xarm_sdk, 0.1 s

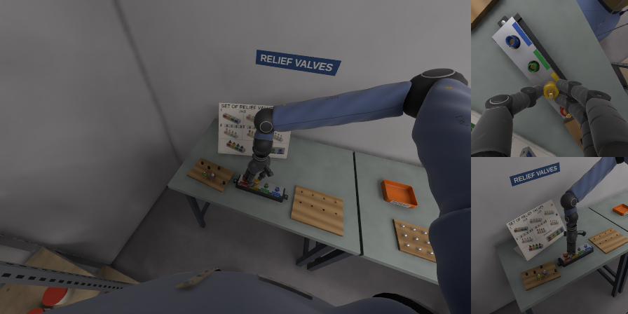R 616 -42 77, 0 0 -100, -58 82 0, 20, tips 0 -22 176, 15 21 178, -15 20 178. Base. Camera 134 5 824, 63 8 -77, 12 -99 0
arm.set_servo_cartesian([615.9, -42.1, 77.3, 179.9, 0.3, -144.7])
arm.set_gripper_position(110)
arm.move_thumb(0.0, -21.9, 176.0)
arm.move_index(15.2, 20.6, 178.3)
arm.move_middle(-15.2, 20.2, 177.7)
base.move(0.0, 0.0, 0.0)

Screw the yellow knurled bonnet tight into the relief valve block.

arm.set_servo_cartesian([615.0, -43.3, 76.9, 179.8, 0.3, -162.7])
arm.set_gripper_position(28)
arm.move_thumb(0.0, -13.4, 173.6)
arm.move_index(15.2, 12.9, 176.0)
arm.move_middle(-15.2, 13.6, 175.8)
